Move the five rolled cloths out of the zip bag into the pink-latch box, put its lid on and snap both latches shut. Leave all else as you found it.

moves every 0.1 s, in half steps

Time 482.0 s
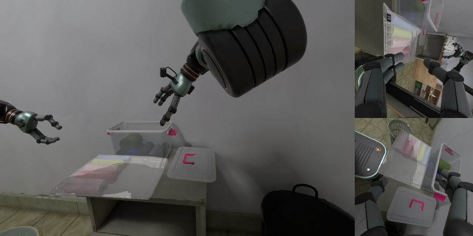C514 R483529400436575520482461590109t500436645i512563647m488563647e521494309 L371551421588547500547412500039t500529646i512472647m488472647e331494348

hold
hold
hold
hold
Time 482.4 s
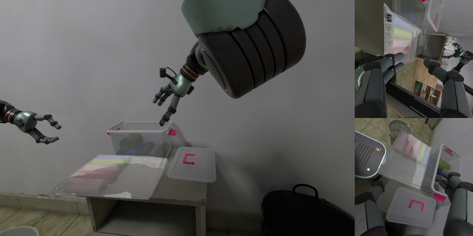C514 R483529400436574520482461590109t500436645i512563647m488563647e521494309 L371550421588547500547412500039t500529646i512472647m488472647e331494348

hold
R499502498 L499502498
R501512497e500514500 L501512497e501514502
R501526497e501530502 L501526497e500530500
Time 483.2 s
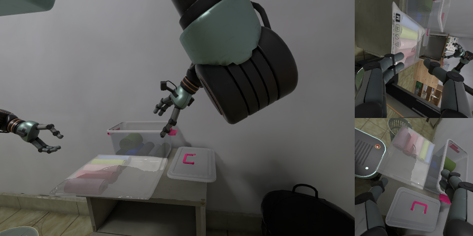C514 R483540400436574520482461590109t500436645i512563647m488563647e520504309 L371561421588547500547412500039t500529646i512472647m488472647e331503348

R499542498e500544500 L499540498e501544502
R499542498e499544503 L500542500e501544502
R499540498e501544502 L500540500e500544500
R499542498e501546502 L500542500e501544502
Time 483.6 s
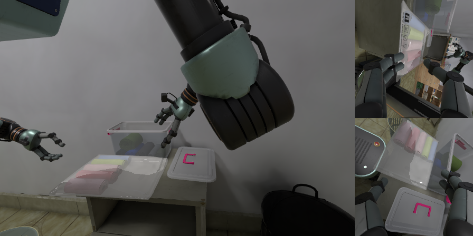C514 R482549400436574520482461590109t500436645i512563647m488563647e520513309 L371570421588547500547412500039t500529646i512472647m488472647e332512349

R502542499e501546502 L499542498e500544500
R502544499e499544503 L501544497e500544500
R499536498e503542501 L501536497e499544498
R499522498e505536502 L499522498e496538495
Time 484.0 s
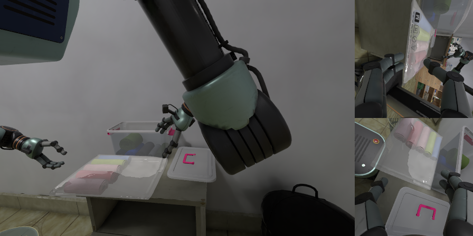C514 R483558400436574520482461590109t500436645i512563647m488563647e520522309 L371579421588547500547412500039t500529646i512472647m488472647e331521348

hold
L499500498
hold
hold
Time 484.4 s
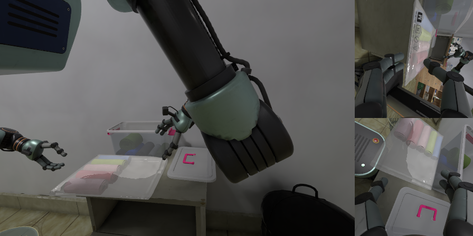C514 R483559400436574520482461590109t500436645i512563647m488563647e521524309 L371580421588547500547412500039t500529646i512472647m488472647e331524348

hold
L516516503
L531530503500502500500
L544538503
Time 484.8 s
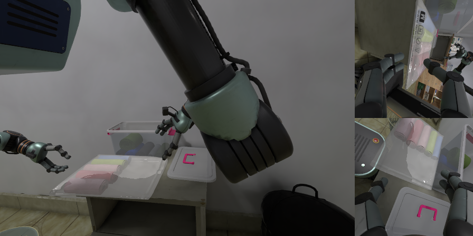C514 R483559400436574520482461590109t500436645i512563647m488563647e521524309 L375584421588547499547412500039t500529646i512472647m488472647e334525350

L546532498500502500500
L548526491
L544520488
L538514488
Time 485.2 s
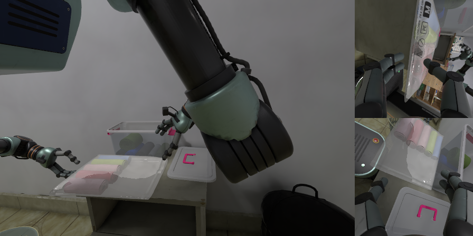C514 R483559400436574520482461590109t500436645i512563647m488563647e521524309 L384590420588547498547412500039t500529646i512472647m488472647e340527350

L533506492
L529504493
L527504492
L515500494
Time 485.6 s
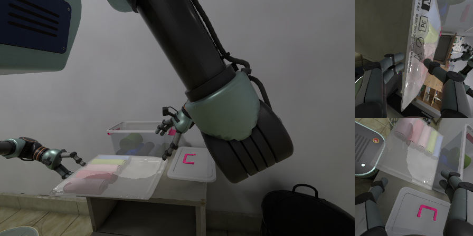C514 R483559400436574520482461590109t500436645i512563647m488563647e521524309 L390591419588547498547412500039t500529646i512472647m488472647e344528349

L506498498
hold
Lt500495500i500504500m500504500
Li500505500m500505500
Lt500495500i500505500m500505500
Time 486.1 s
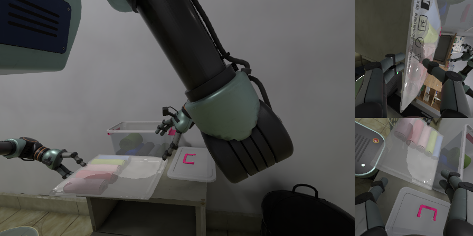C514 R483559400436574520482461590109t500436645i512563647m488563647e521524309 L391591419588547498547412500033t500525646i512475647m488475647e344528348

Lt500495500i500505500m500505500
Lt500495500i500505500m500505500
Lt500495500i500505500m500505500
Lt500495500i500505500m500505500
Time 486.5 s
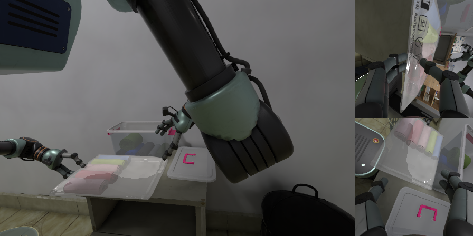C514 R483559400436574520482461590109t500436645i512563647m488563647e521524309 L391591419588547498547412500023t500520646i512480647m488480647e344528348

Lt500495500i500505500m500505500
Lt500495500i500505500m500505500
Lt500495500i500505500m500505500
Lt500495500i500505500m500505500
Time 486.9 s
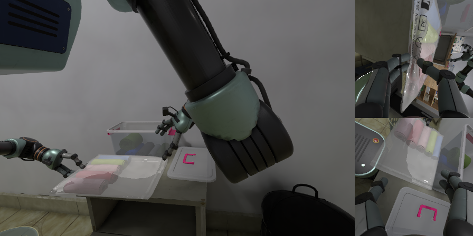C514 R483559400436574520482461590109t500436645i512563647m488563647e520524309 L391591419588547498547412500010t500514646i512486647m488486647e344528348

Lt500494500i500505500m500505500
Lt500494500i500505500m500506500
Lt500494500i500505500m500506500
Lt500494500i500505500m500506500
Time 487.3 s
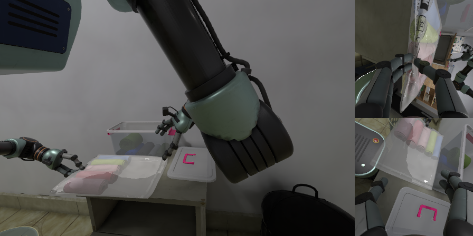C514 R483559400436574520482461590109t500436645i512563647m488563647e520524309 L391591419588547498547412500000t500508646i512491647m488491647e344528348

Lt500493499i500506499m500507499
Li500507499m500507499
Lt500497499i500507499m500507499
Lt500492496i500505497m500506497
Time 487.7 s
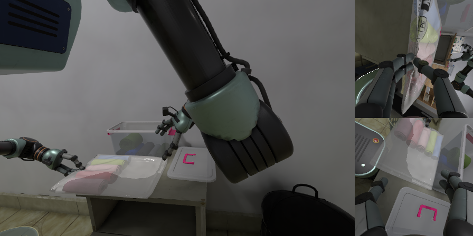C514 R483559400436574520482461590109t500436645i512563647m488563647e520524309 L391591419588547498547412500000t500507648i512493648m488494649e344528348

Lt500485493i500510495m500511495
Lt500479489i500514493m500515492
Lt500478489i500516493m500516492
Lt500479489
Li500515493
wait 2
L508476499502502499500
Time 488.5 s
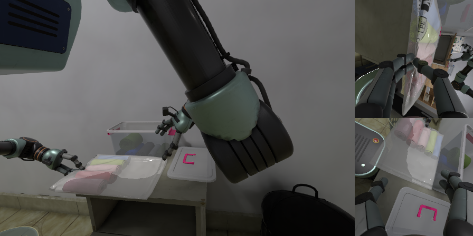C514 R483559400436574520482461590109t500436645i512563647m488563647e520524309 L391591419588547498547412500000t500506647i512494648m488494648e344528348

L517452500
L524436502
L526432501500502500500
L529430502
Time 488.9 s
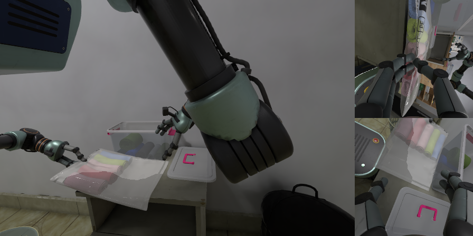C514 R483559400436574520482461590109t500436645i512563647m488563647e520524309 L394582419588547498547412498000t500506647i512494648m488494648e344529344

L532432501500502496500
L538436499500502494500
L542438499499504492500
L546442498498504490500
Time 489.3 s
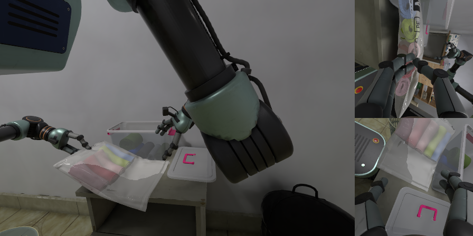C514 R483559400436574520482461590109t500436645i512563647m488563647e520524309 L402567419590544496544410498000t500506647i512494648m488494648e346530343

L549444499500504489500
L551446498500502489500
L548446497500502489500
L545446496500502487500
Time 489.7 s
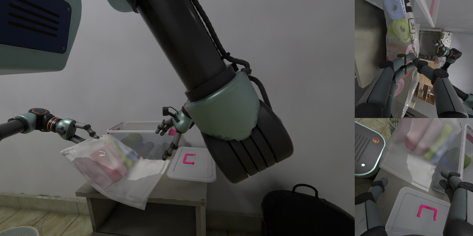C514 R483559400436574520482461590109t500436645i512563647m488563647e520524309 L412556419592538494538408497000t500505647i512494648m488494648e352531343

L541446495500504487500
L537450495500502489500
L532452494500502489500
L529454493498502490500
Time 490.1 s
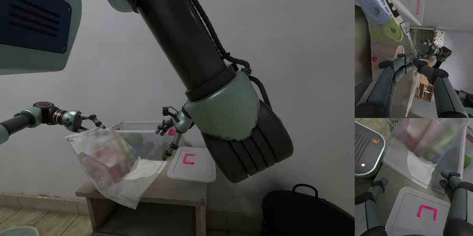C514 R483559400436574520482461590109t500436645i512563647m488563647e520524309 L420546418595531493531405497000t500505647i512494648m488494648e357532343

L528452494498504490500
L528452494498504490500
L526452495500502489500
L525454493501502491500
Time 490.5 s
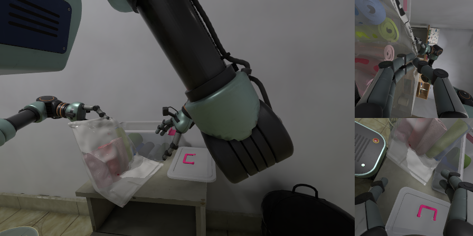C514 R483559400436574520482461590109t500436645i512563647m488563647e521524309 L426537417597524490524403497000t500505647i512494648m488494648e361532344

L521460494499502492500
L513474495
L504488499
L499496498
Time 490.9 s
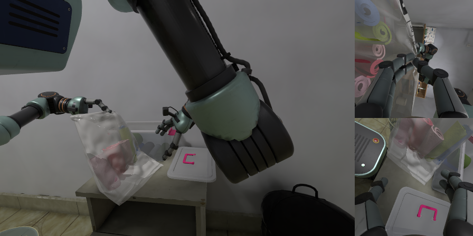C514 R483559400436574520482461590109t500436645i512563647m488563647e521524309 L429531416597521489521402498000t500505647i512494648m488494648e364532345

hold
hold
hold
hold
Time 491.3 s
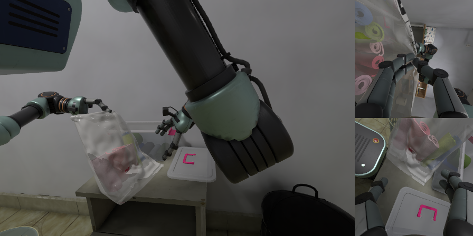C514 R483559400436574520482461590109t500436645i512563647m488563647e521524309 L429531416597521489521402498000t500505647i512494648m488494648e364532345

hold
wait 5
L512482498500500496500
L525466497500502494500
L533454498501502491500
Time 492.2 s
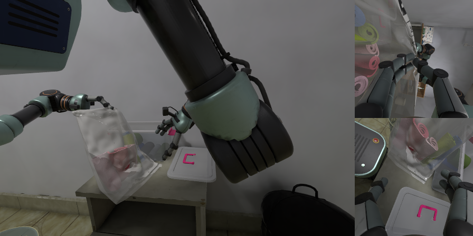C514 R483559400436574520482461590109t500436645i512563647m488563647e521524309 L433527416598518489518402498000t500505647i512494648m488494648e366532345

L534454500499502492500
L533454498499502492500
L532454499500502494500
L525452499500502494500
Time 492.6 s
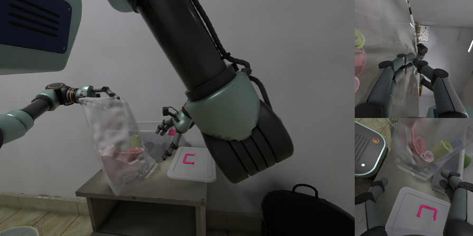C514 R483559400436574520482461590109t500436645i512563647m488563647e521524309 L440518416598513487513401498000t500505647i512494648m488494648e373530347

L513450501500502494500
L488456502501502497500
L465462505501502502500
L452468508
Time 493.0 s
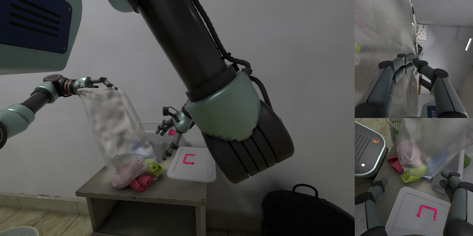C514 R483559400436574520482461590109t500436645i512563647m488563647e521524309 L437510417598513486513401498000t500505647i512494648m488494648e373529350

L450470508500500504500
L450472508
L445474508501500504500
L433474510502500506500
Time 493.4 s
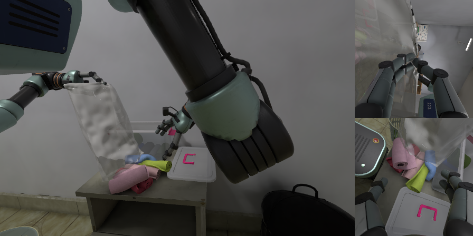C514 R483559400436574520482461590109t500436645i512563647m488563647e521524309 L426504419598516486516401497000t500505647i512494648m488494648e362528355

L423476512501498508500
L417478512500498506500
L417478512500500506500
L419480511502500506500
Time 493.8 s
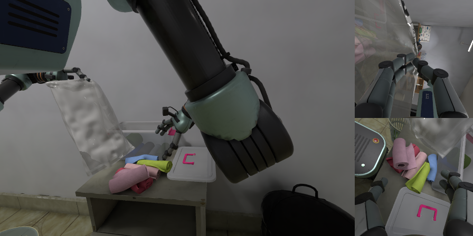C514 R483559400436574520482461590109t500436645i512563647m488563647e521524309 L409500422597521487521402497000t500505647i512494648m488494648e344524359

L421480511502498506500
L429482510500498506500
L439484508500500506500
L463490505
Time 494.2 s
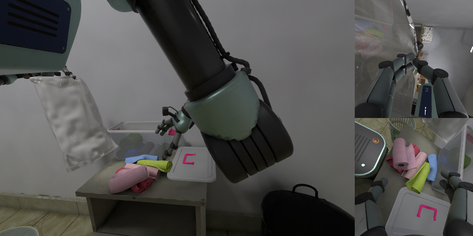C514 R483559400436574520482461590109t500436645i512563647m488563647e521524309 L395497425596526488525403497000t500505647i512494648m488494648e329517361

L487496500
hold
hold
hold
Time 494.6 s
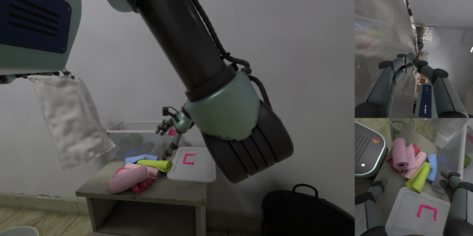C514 R483559400436574520482461590109t500436645i512563647m488563647e521524309 L395497425596525488525403497000t500505647i512494648m488494648e327516361

hold
hold
hold
hold
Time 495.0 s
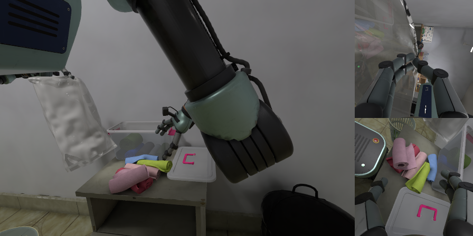C514 R483559400436574520482461590109t500436645i512563647m488563647e521524309 L395497425596525488525403497000t500505647i512494648m488494648e327516361

hold
hold
hold
hold
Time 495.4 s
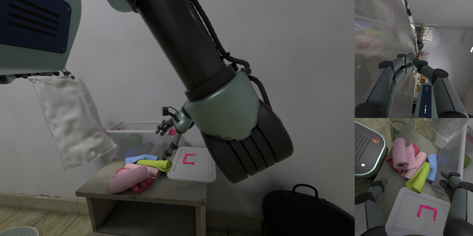C514 R483559400436574520482461590109t500436645i512563647m488563647e521524309 L395497425596525488525403497000t500505647i512494648m488494648e327516361

hold
hold
hold
hold
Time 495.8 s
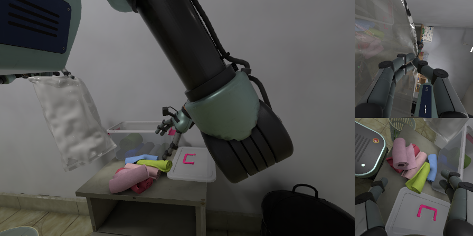C514 R483559400436574520482461590109t500436645i512563647m488563647e521524309 L395497425596525488525403497000t500505647i512494648m488494648e327516361

hold
hold
hold
hold
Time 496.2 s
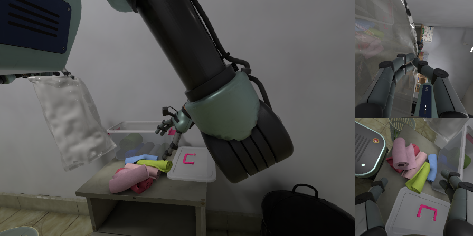C514 R483559400436574520482461590109t500436645i512563647m488563647e521524309 L395497425596525488525403497000t500505647i512494648m488494648e327516361

hold
hold
hold
hold
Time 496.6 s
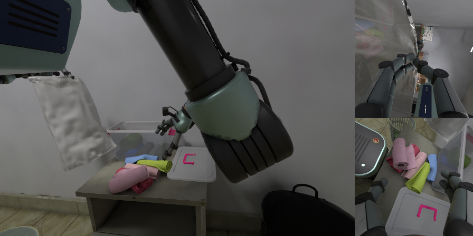C514 R483559400436574520482461590109t500436645i512563647m488563647e521524309 L395497425596525488525403497000t500505647i512494648m488494648e327516361

hold
hold
hold
hold
B500500502
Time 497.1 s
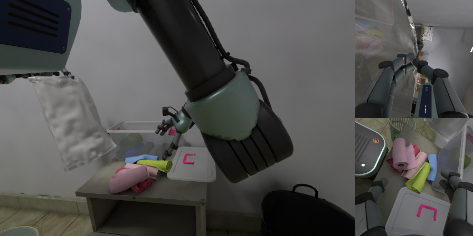C514 R483559400436574520482461590109t500436645i512563647m488563647e521524309 L395497425596525488525403497000t500505647i512494648m488494648e327516361

B499500512
B498500528
B498501540
B499501538
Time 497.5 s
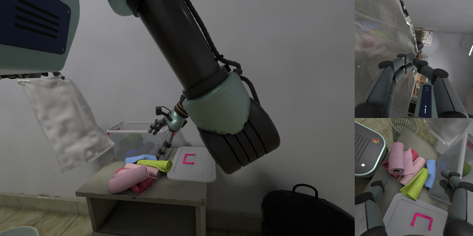C514 R474559404435574515475460588109t500436645i512563647m488563647e520524315 L385497421597526496525403499000t500505647i512494648m488494648e323516354

B499501521
hold
hold
hold
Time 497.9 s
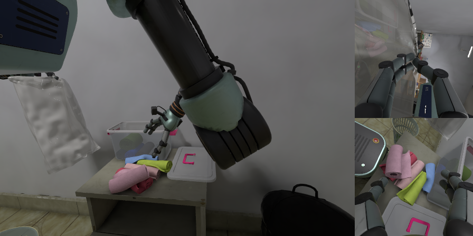C514 R472559405434574513473461588109t500436645i512563647m488563647e519524319 L382497421597525498525403499000t500505647i512494648m488494648e321516350

hold
hold
hold
hold
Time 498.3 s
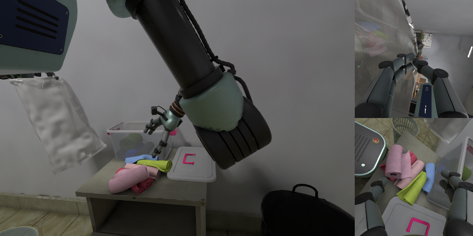C514 R472559405434574513473461588109t500436645i512563647m488563647e519524318 L382497421597525498525403499000t500505647i512494648m488494648e321516350

hold
hold
hold
hold
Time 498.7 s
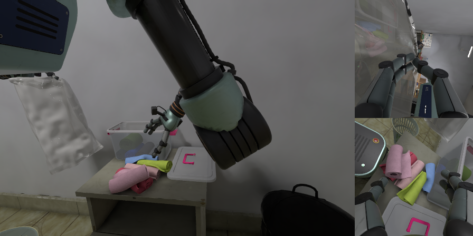C514 R472559405434574513473461588109t500436645i512563647m488563647e519524318 L382497421597525498525403499000t500505647i512494648m488494648e321516350

hold
hold
hold
hold
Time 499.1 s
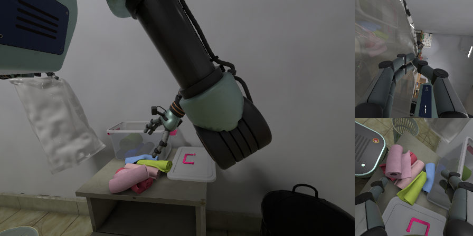C514 R472559405434574513473461588109t500436645i512563647m488563647e519524318 L382497421597525498525403499000t500505647i512494648m488494648e321516350

hold
hold
hold
hold
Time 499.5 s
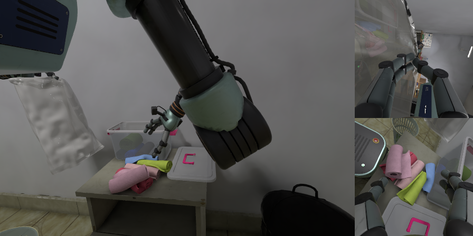C514 R472559405434574513473461588109t500436645i512563647m488563647e519524318 L382497421597525498525403499000t500505647i512494648m488494648e321516350

hold
hold
hold
hold
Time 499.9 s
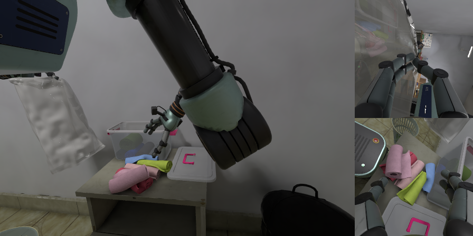C514 R472559405434574513473461588109t500436645i512563647m488563647e519524318 L382497421597525498525403499000t500505647i512494648m488494648e321516350

hold
hold
hold
hold
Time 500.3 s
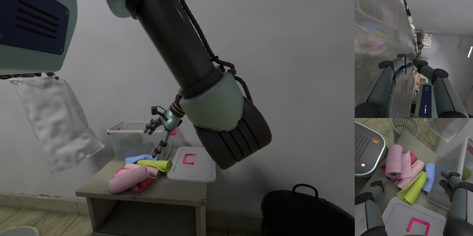C514 R472559405434574513473461588109t500436645i512563647m488563647e519524318 L382497421597525498525403499000t500505647i512494648m488494648e321516350

hold
hold
hold
R475506484492500490500t500507500i500495500m500495500
R449514468484502480500t500514500i500488500m500488500
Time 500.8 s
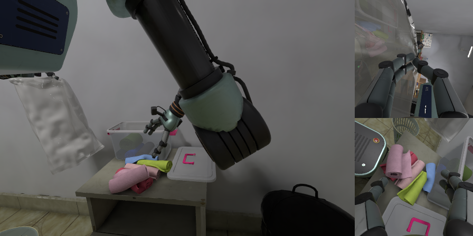C514 R471560404436576512472463588107t500438645i512562647m488562647e517525318 L382497421597526498525403499000t500505647i512494648m488494648e321516350

R428518457479504472500t500512500i500488500m500488500
R424518452478504470500t500507500i500488500m500488500
R428524457477504472500t500503500i500495500m500495500
R438534461480504475500t500503500i500495500m500495500
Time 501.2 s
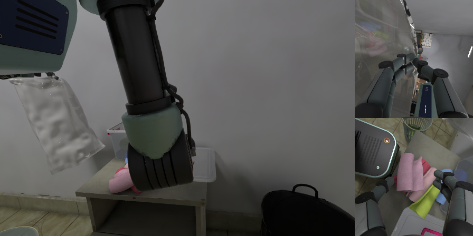C514 R456565395452588501469482594081t500449646i512548646m488548646e486534317 L382497421597525498525403499000t500505647i512494648m488494648e321516350

R458544473485502482500t500505500i500496500m500496500
R475552484492500490500t500499500i500496500m500496500
R491554493t500501500i500498500m500498500
R497556497499500498500t500499500i500499500m500499500
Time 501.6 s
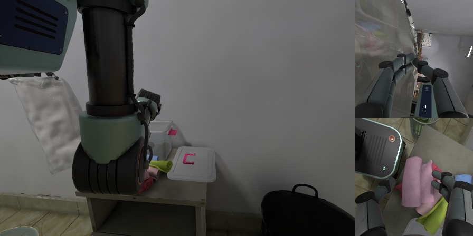C514 R450573391459591495469491595076t500451646i512544646m488544646e471534315 L382497421597525498525403499000t500505647i512494648m488494648e321516350

R499554498t500505500i500496500m500496500
R497552499t500504500i500499500m500499500
R499536498t500505500i500495500m500495500
Rt500505500i500495500m500495500
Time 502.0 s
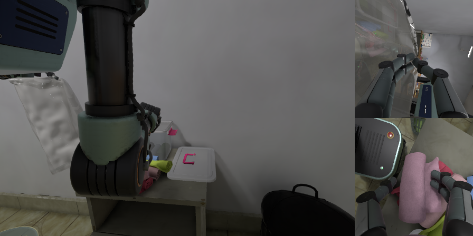C514 R449585391460591494469492595069t500455646i512542646m488542646e471534314 L382497421597525498525403499000t500505647i512494648m488494648e321516350

R502502499t500505500i500495500m500495500
Rt500505500i500495500m500495500
Rt500505500i500495500m500495500
Rt500505500i500495500m500495500
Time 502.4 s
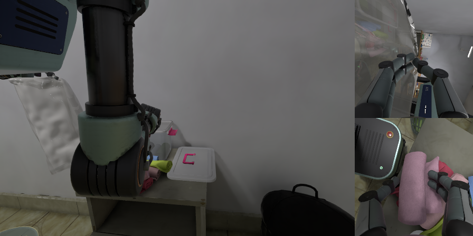C514 R449586391460591495469492595059t500461646i512536647m488537647e471534314 L382497421597525498525403499000t500505647i512494648m488494648e321516350

Rt500505500i500495500m500495500
Rt500505500i500495500m500495500
Rt500505500i500495500m500495500
Rt500505500i500495500m500495500
